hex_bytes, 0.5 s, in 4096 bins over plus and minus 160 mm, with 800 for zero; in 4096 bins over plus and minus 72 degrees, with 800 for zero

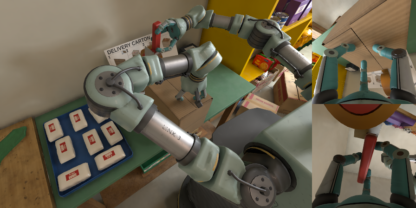R -10 364 636, -81 11 -58, 55 -21 -81, 55, tips 0 -11 144, 41 8 145, -38 37 146. L 123 510 461, -2 95 30, -83 15 -54, 49, tips 0 32 146, 28 -16 146, -29 -17 146. Base. Camera 733, -1 78 63, 100 2 0

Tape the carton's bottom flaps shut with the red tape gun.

6819427DB81A7FE76BB888008008008008008008008008008008008008008008008F98007F37F58017F3800800800800800800800
